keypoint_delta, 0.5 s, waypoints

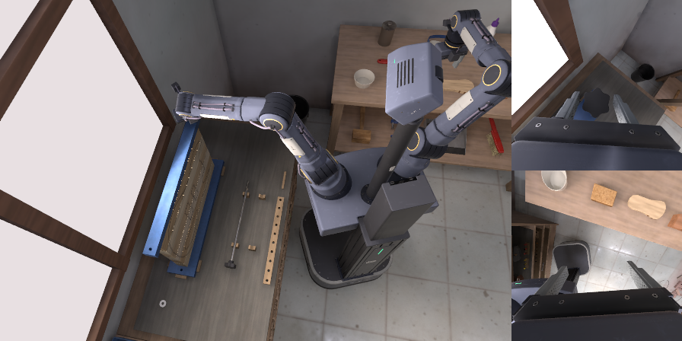R 631 1117 986, 0 100 0, 98 0 19, 110. L -358 1094 808, -22 86 45, 90 0 43, 62. Base. Camera 1517, -8 89 45, 100 9 0

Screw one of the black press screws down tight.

R500500500 L475481551553533392553533391 B500500500
